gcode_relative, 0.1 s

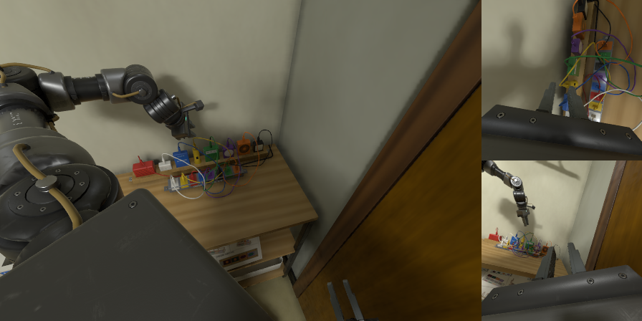R 360 -25 167, 50 78 38, 62 -63 48, 25. L 449 612 237, 52 23 -83, -52 -68 -51, 24. Base. Head 43 46. Camera 110 55 729, 51 47 -72, 68 -74 0

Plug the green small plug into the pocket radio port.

T2 G91 G1 X-8.4 Y1.0 Z5.9 A5.3 B2.6 C-6.9 S24.3
